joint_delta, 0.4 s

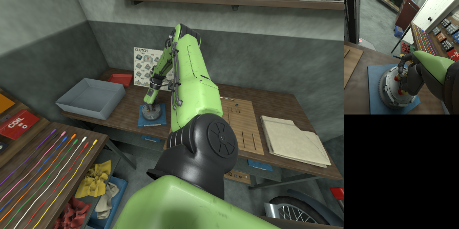R joints -62 116 74 55 46, 393 -473 95, 1 -4 -100, 20 98 -4, 0, tips 8 38 106, 27 55 108, 7 44 70, -10 41 62. Torso joints 765. Base. Head -66 52. Camera 81 -69 663, 25 -56 -79, -91 -41 0

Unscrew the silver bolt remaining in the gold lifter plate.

R500500500500500505t511495500i491506500m500500500r500500500 B500500500
